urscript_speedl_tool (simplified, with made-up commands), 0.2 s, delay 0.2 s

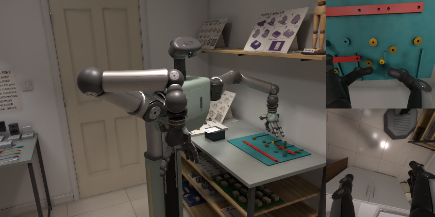R 30 450 851, -1 100 0, 75 1 66, 126, tips 0 -75 145, 23 74 147, 0 74 147, -23 74 147. L 725 703 1735, 0 100 -4, -20 4 98, 30, tips 0 24 129, 23 -102 129, 0 -23 130, -23 -101 131. Base. Camera 800, -1 27 96, 100 5 0

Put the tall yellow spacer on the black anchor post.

right: speedl(in_tool([0.000, 0.000, 0.000, 0.00, 0.00, 0.00]), a=5)
right: rq_move(0)
right: set_thumb([0.000, 0.000, 0.000])
right: set_index([0.000, 0.000, 0.000])
right: set_middle([0.000, 0.000, 0.000])
right: set_ring([0.000, 0.000, 0.000])
left: speedl(in_tool([-0.011, 0.000, 0.011, 0.03, -0.05, -0.70]), a=5)
left: rq_move(195)
left: set_thumb([0.000, 0.000, 0.000])
left: set_index([0.000, 0.000, 0.000])
left: set_middle([0.000, 0.000, 0.000])
left: set_ring([0.000, 0.000, 0.000])
set_base([0.000, 0.000, 0.00])
